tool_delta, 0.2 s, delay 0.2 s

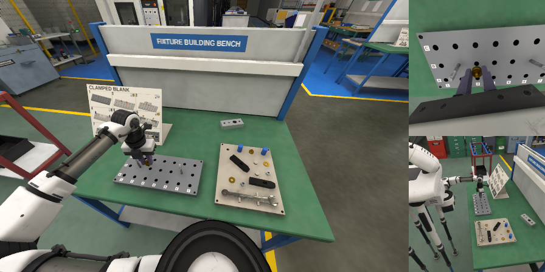R -250 494 348, 1 100 0, 100 -1 1, 22. Base. Head 8 44. Camera 554, 0 70 72, 100 0 0

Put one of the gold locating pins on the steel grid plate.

R500500507500500500478
